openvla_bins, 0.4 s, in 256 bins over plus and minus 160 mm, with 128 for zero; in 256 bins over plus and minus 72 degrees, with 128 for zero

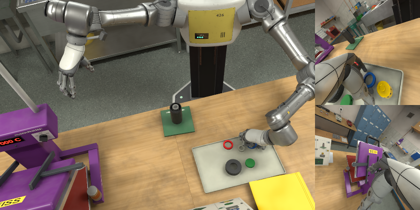R -264 -81 1073, 12 54 83, -54 74 -41, 104, tips 9 -10 133, 25 112 135, 7 113 135, -11 113 131. L 431 178 1399, 11 54 83, 88 33 -34, 35, tips 14 -15 125, 17 -85 126, 7 -47 80, -11 -43 72. Camera 1321, -12 -54 -83

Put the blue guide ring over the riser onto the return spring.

128 128 128 128 128 128 255 128 128 128 128 128 128 128 128 128 128 128 128 128 128 128 128 128 128 66 129 124 125 129 133 126 128 128 128 128 128 128
